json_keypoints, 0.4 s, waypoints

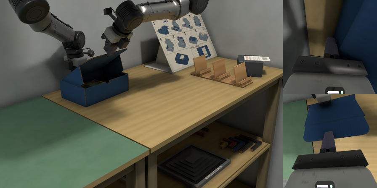R 231 -96 208, 64 6 -77, 9 -100 0, 0. L 426 -67 49, 0 0 -100, -100 -10 0, 0. Base. Camera -703 603 488, 68 -63 -37, -68 -73 -2
{"right": {"points": [154.2, -103.6, 300.1, 229.7, -86.4, 207.9, 231.6, -106.3, 207.9]}, "left": {"points": [426.2, -67.5, 168.6, 415.8, -68.3, 48.6, 435.7, -66.4, 48.5]}, "base": [0.0, 0.0, 0.000]}

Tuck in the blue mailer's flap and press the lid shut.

{"right": {"points": [146.3, -103.6, 269.7, 222.0, -84.9, 177.7, 224.2, -108.1, 177.7]}, "left": {"points": [426.0, -68.0, 168.6, 416.1, -68.7, 48.6, 436.0, -66.7, 48.6]}, "base": [0.0, 0.2, 0.000]}
